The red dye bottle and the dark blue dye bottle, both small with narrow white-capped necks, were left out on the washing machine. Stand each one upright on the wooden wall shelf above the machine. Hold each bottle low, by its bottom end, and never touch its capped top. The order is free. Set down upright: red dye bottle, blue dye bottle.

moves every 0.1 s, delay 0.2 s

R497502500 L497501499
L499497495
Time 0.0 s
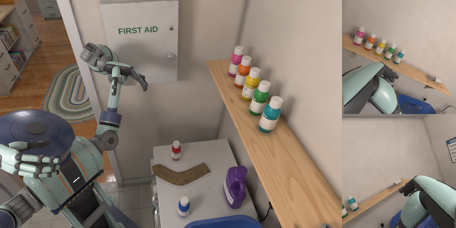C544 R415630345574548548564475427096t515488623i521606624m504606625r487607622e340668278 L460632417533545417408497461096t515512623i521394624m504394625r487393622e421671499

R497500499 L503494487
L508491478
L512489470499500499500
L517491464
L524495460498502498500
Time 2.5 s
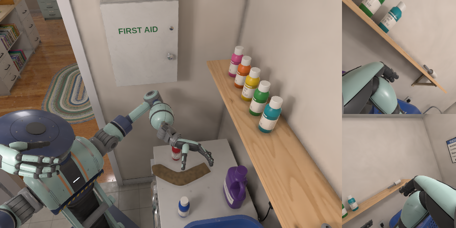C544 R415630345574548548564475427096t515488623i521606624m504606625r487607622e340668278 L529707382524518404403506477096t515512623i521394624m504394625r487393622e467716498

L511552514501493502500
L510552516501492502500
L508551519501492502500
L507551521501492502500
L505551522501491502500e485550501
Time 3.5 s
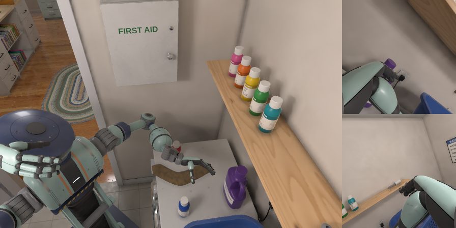C544 R415630344574548548564475427096t515488623i521606624m504606625r487607622e340668278 L538759402547524415413501451096t515512623i521394624m504394625r487393622e450764500

L483545529501493501500e464527500
L477544526500493501500e461527497
L471543519500494501500
L466544511501495501500
L463544500501496500500e460531480
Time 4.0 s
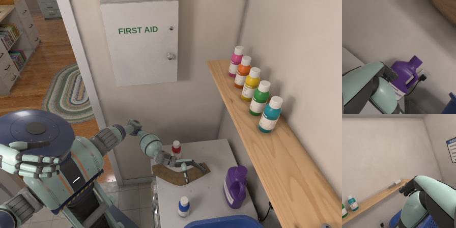C544 R415630345574548548564475427096t515488623i521606624m504606625r487607622e340668278 L529783417557526422419500441096t515512623i521394624m504394625r487393622e425779501

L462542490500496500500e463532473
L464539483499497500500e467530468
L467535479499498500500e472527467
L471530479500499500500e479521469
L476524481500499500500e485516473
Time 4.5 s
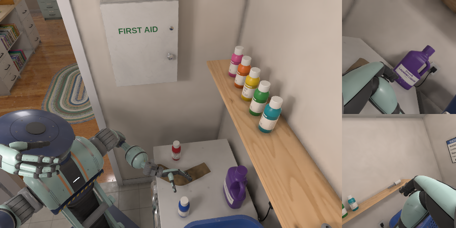C544 R415630344574548548564475427096t515488623i521606624m504606625r487607622e340668278 L511804411562526426423500436096t515512623i521394624m504394625r487393622e399795486

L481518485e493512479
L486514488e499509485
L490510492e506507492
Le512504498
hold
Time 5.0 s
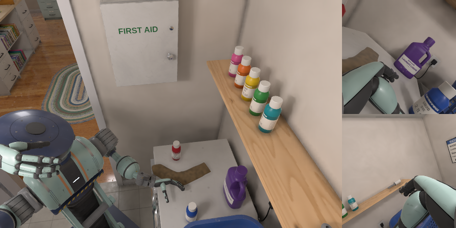C544 R415630344574548548564475427096t515488623i521606624m504606625r487607622e340668278 L503813403563526426424500435096t515512623i521394624m504394625r487393622e388800475

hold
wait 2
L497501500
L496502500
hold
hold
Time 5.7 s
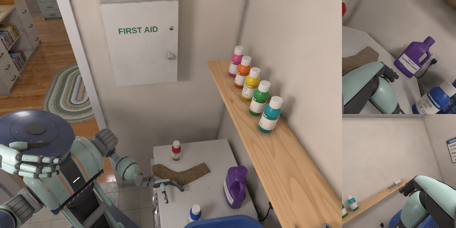C544 R415630344574548548564475427096t515488623i521606624m504606625r487607622e340668278 L502813404562526426424500435096t515512623i521394624m504394625r487393622e387799475

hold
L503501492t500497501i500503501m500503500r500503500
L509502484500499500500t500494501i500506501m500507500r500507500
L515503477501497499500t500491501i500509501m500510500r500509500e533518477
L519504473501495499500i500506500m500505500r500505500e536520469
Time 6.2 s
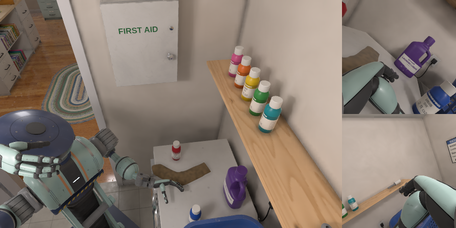C544 R415630345574548548564475427096t515488623i521606624m504606625r487607622e340668278 L504813402563526426424500435096t515511624i521396625m504395625r488395622e390802472

L522505470502493498500t500495500i500504500m500505500r500505500e542519467
L523507469503492498500t500496501m500502500r500504500e543517464
L523508470501492500500t500483501i500509501m500506500r500504500e546513466
L524509472497493502500t500499500i500502500m500502500e544509467
L523509476497495501500t500492500i500504500m500503500e538506470
